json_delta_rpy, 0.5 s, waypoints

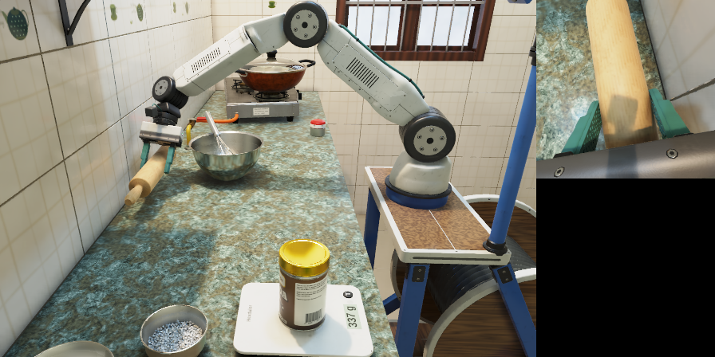R 975 14 86, 12 59 -80, 99 0 14, 55. Camera 611 1060 516, 4 -91 -40, -100 -5 0

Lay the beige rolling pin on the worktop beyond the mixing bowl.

{"arm": {"position": {"x": 10.6, "y": -115.7, "z": -4.9}, "rotation": {"roll": 0.0, "pitch": 0.0, "yaw": -0.2}, "grip": 0.41}}
